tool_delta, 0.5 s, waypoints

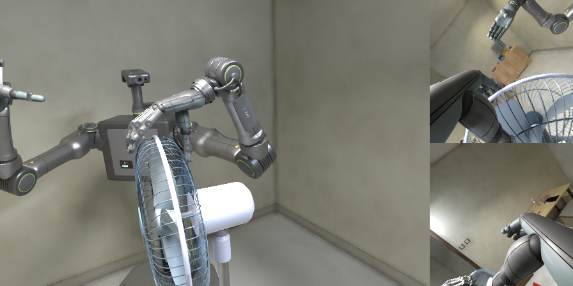R -500 54 728, 93 16 -32, -32 -4 -95, 114, tips 18 -13 147, 25 124 148, 5 125 149, -15 125 145, -33 123 122. L -143 193 670, -25 92 -29, 92 32 23, 114, tips 18 12 147, 25 -122 149, 5 -124 149, -15 -124 145, -33 -122 123. Camera 1460, -2 26 97, 100 7 0

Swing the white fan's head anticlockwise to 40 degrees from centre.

R500500500500500500500 L500500500500500500481t500488501i500512500m500509500r500512500l500510505
